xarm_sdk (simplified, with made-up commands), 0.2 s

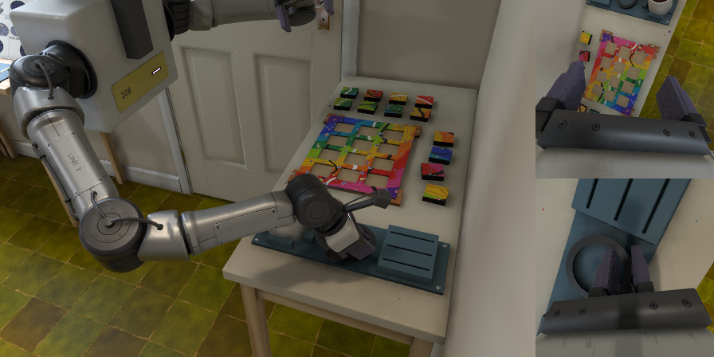R 687 -173 47, 49 32 -81, 54 -84 0, 20. L 460 163 365, 41 -54 -74, -91 -20 -36, 94. Base. Camera 803 -767 697, -36 70 -62, 91 40 -8
right.set_servo_cartesian([686.6, -173.4, 46.7, -179.9, -35.7, 32.8])
right.set_gripper_position(176)
left.set_servo_cartesian([460.2, 162.8, 365.2, -154.0, -34.9, -93.2])
left.set_gripper_position(850)
base.move(0.0, 0.0, 0.0)

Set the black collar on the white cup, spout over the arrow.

right.set_servo_cartesian([686.6, -173.4, 34.7, -180.0, -35.7, 32.8])
left.set_servo_cartesian([460.2, 162.6, 365.3, -154.0, -34.9, -93.2])
